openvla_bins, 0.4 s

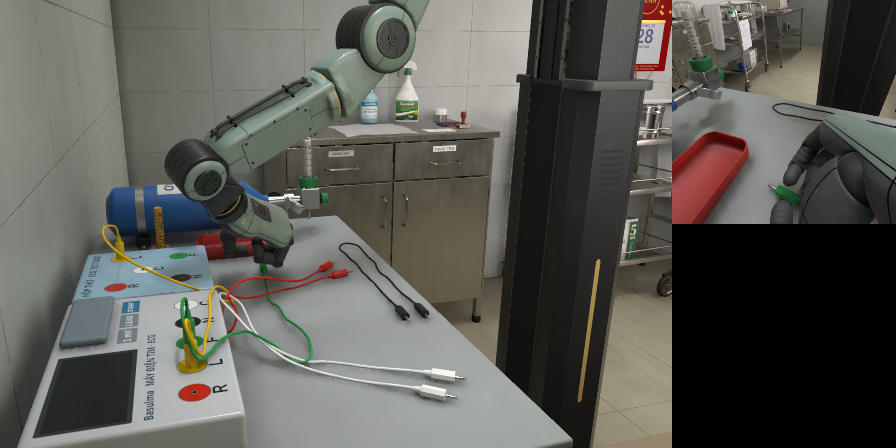R -147 57 1046, -26 65 71, 93 -2 36, 9, tips 22 36 128, 23 77 130, 8 53 90, -13 48 79. Base. Camera 385, 0 -96 -29

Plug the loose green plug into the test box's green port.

140 145 137 128 131 129 21 128 128 128 128 128 128 128 128 128 128 128 128 128 128 128
